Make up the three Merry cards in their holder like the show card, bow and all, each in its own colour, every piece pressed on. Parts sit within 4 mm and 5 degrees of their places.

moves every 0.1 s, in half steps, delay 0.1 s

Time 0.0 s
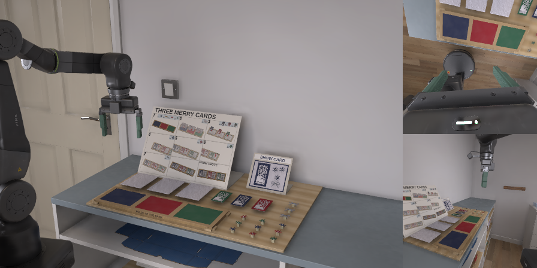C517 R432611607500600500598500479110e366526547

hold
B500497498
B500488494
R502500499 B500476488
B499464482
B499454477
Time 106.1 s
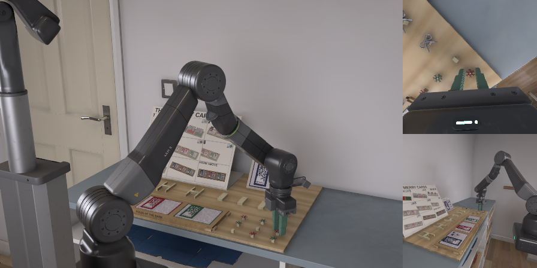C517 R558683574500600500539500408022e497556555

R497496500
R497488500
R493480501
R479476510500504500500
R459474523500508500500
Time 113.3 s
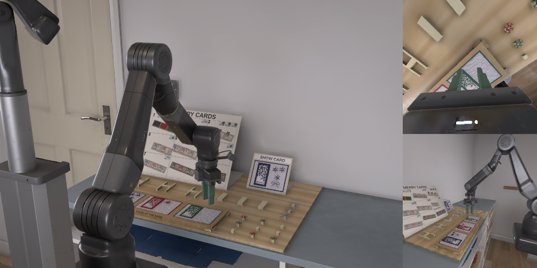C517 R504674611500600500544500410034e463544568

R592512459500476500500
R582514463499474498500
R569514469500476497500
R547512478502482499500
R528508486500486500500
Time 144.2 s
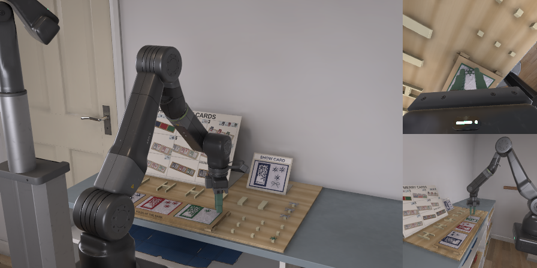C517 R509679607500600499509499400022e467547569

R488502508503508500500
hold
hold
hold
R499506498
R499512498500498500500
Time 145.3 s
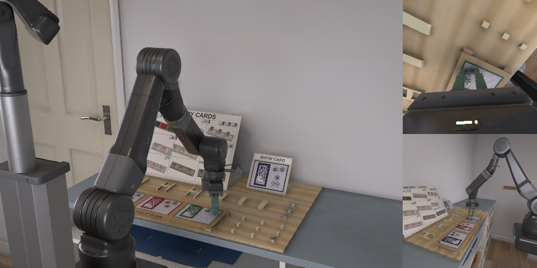C517 R507682608500600500506500400023e467548571

hold
hold
R499492498
R499486498500500500474
R499488498
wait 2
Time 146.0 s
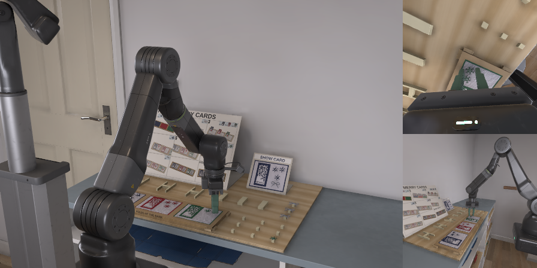C517 R507680608500600500506500400008e467547570

hold
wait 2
R499502498
R499506498
R499508498
R499506498
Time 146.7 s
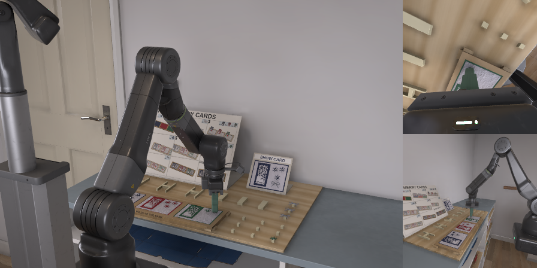C517 R507681608500600500506500400000e467548571

R499504498
hold
hold
R499492498
R500484497500496500534
R511478485500484500500
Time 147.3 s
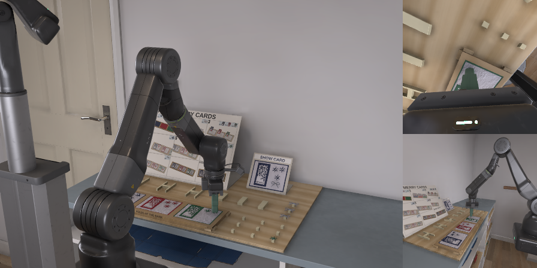C517 R507681608500600500506500400000e467548571

R526478472500472500500
R543480455500464500500
R555482441500462500500
R563486435500464500500
R563488435500464500500
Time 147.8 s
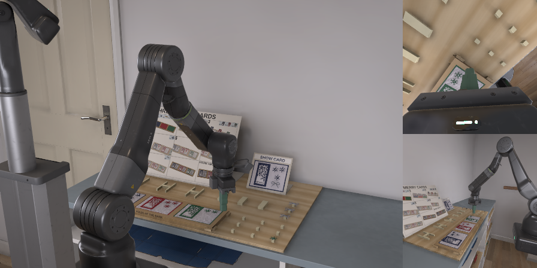C517 R516676599500600500531500405000e470545564

R563492435500462500500
R561496433499462498500
R561500433499464498500
R561504436500464500500
R561508436502462499500
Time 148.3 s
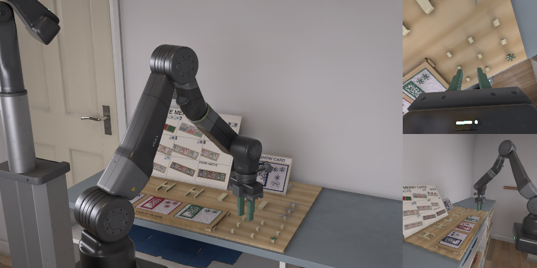C517 R533675582500600500561500421034e480545556

R561510436500462497500
R552512441499464498500
R543512452499464498500
R529510467499472498500
R517506480499480498500
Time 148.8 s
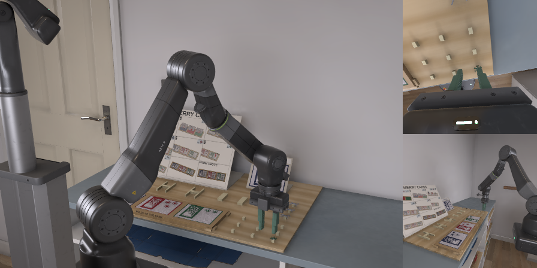C517 R549678566500600500584501447034e491549549

R508502491500490500500
hold
hold
hold
hold
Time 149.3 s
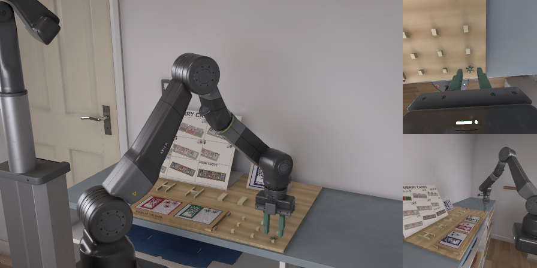C517 R552679563500600500589500454034e493550548

hold
R494498500
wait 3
R497508500
R499518498
R500518500
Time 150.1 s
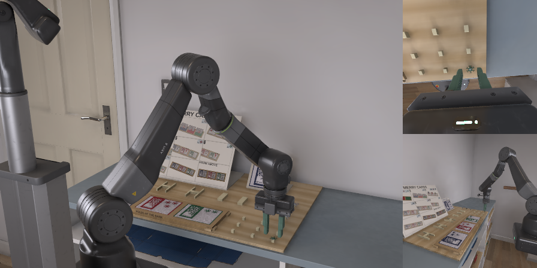C517 R551680563500600500589500454034e494551549

R497512500
hold
R497500500
hold
R499498498500498500486
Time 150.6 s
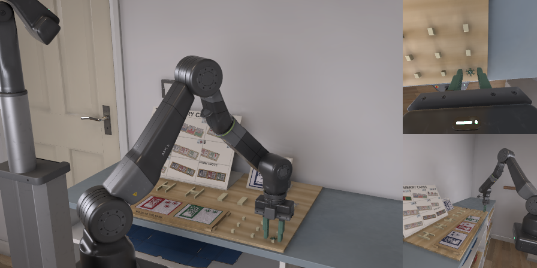C517 R551683564500600500589500454034e495552550

hold
hold
hold
hold
hold
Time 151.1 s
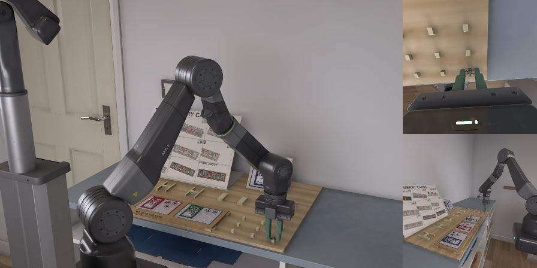C517 R552683563499600500589501455022e495552550

R497494500
R497484500
R487476506
R469472519
R449474536
R428478552
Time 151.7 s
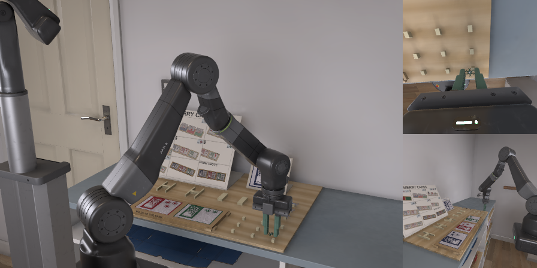C517 R547678566500600500589500455021e489548550

R416482562
R412486564
R412494564
R411498565
R411504565
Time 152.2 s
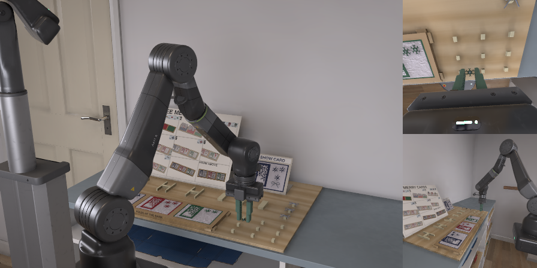C517 R528675581500600500589500455021e477543555

R411508565
R418512561
R428512552
R446512539
R463510524
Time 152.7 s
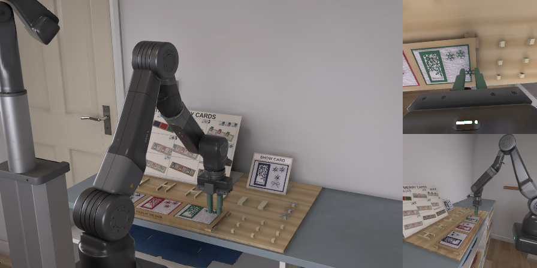C517 R506677598500600500589500455021e465543564

R479506513
hold
hold
hold
hold
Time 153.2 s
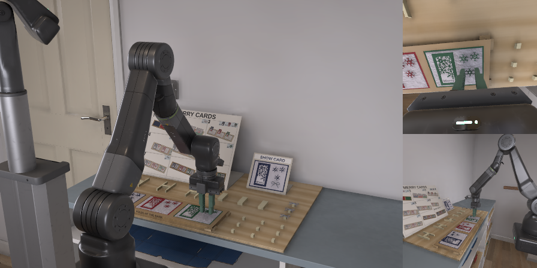C517 R501679602500600500589500455021e463544567

hold
R500500497
hold
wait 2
R500506500
R500512500
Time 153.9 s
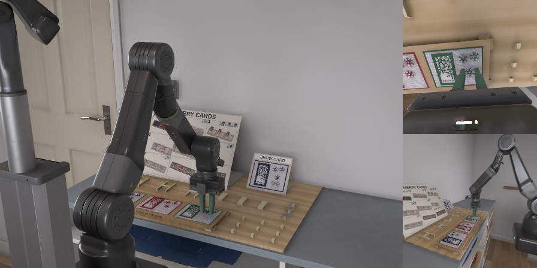C517 R501680602499600500589500455021e463544567

R500512500
R500508500502502499504
hold
R497500497500500500500
hold
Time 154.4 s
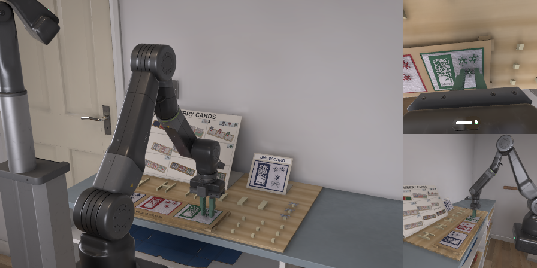C517 R501682602500600500589500455025e464545569

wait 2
R499492498
R499486498500500500474
R499488498
hold
R500498500
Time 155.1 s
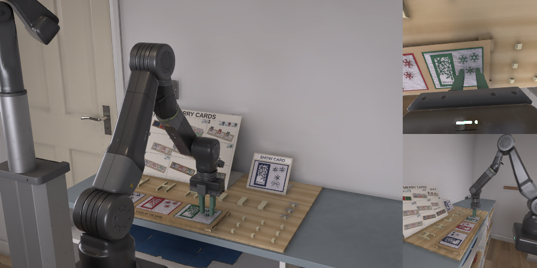C517 R501680602500600500589500455025e463544567

hold
hold
hold
R499502498
R499508498
R499508498
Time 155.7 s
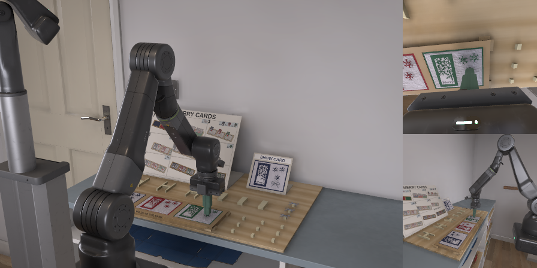C517 R501681602500600500589500455000e464545568

R499506498
hold
hold
R499492498
R503484497500500500540
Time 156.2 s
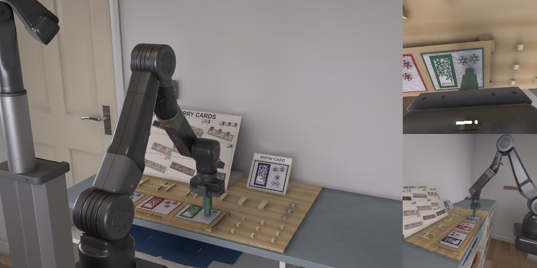C517 R501681602500600500589500455000e464545568

R521478497500500500540
R547476496500500500540
R575478495500500500540
R598480494500500500520
R608484493
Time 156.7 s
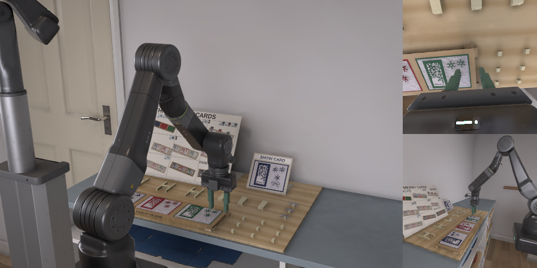C517 R513676602499600500589501455046e468544565

R611490493
R610496495
R610500495500500497500
R610506495
R608510493
